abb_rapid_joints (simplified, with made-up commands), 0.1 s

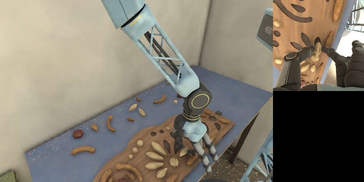R joints -7 80 -10 137 -17 -37 -129, 315 -36 69, -2 1 -100, -85 53 2, 20, tips 0 -24 176, 30 111 168, 0 19 178, -30 111 167. Torso joints 849. Base. Camera 404 424 661, 19 -80 -56, -98 -21 -4
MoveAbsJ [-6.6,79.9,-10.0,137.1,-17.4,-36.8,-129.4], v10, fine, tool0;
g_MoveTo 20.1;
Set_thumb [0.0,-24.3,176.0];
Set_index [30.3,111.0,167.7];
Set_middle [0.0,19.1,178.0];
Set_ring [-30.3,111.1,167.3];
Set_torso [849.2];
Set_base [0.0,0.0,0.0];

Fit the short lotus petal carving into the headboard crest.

MoveAbsJ [-6.6,80.5,-9.7,136.8,-16.6,-37.5,-130.5], v30, fine, tool0;
g_MoveTo 5.4;
Set_thumb [0.0,-21.1,175.1];
Set_index [30.3,111.0,167.8];
Set_middle [0.0,15.0,176.6];
Set_ring [-30.3,110.9,167.4];
Set_torso [851.0];
